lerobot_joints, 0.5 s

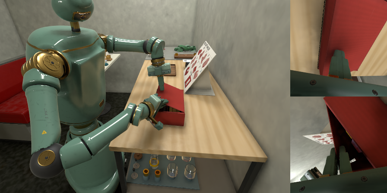R joints 42 49 -49 118 74 -24 -79, 523 -75 911, 52 82 -23, -39 -1 -92, 6. L joints 93 21 -75 104 112 -112 25, 502 19 942, 17 -17 -97, 98 -1 18, 0. Torso joints 246. Base. Camera 545 -696 1300, -16 85 -50, 99 16 -4
{"right_j1.pos": 42.2, "right_j2.pos": 48.8, "right_j3.pos": -49.4, "right_j4.pos": 117.6, "right_j5.pos": 74.4, "right_j6.pos": -24.0, "right_j7.pos": -79.2, "right_grip.pos": 6, "left_j1.pos": 92.6, "left_j2.pos": 21.1, "left_j3.pos": -75.5, "left_j4.pos": 103.6, "left_j5.pos": 112.3, "left_j6.pos": -111.6, "left_j7.pos": 24.7, "left_grip.pos": 0, "t1.pos": 246.2, "forward.pos": 0.0, "left.pos": 0.0, "turn_left.pos": 0.0}

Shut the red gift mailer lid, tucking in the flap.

{"right_j1.pos": 41.6, "right_j2.pos": 51.3, "right_j3.pos": -49.4, "right_j4.pos": 119.0, "right_j5.pos": 76.0, "right_j6.pos": -23.1, "right_j7.pos": -79.7, "right_grip.pos": 16, "left_j1.pos": 92.7, "left_j2.pos": 21.0, "left_j3.pos": -75.5, "left_j4.pos": 103.7, "left_j5.pos": 112.2, "left_j6.pos": -111.7, "left_j7.pos": 24.8, "left_grip.pos": 0, "t1.pos": 246.1, "forward.pos": 0.0, "left.pos": 0.1, "turn_left.pos": 0.0}
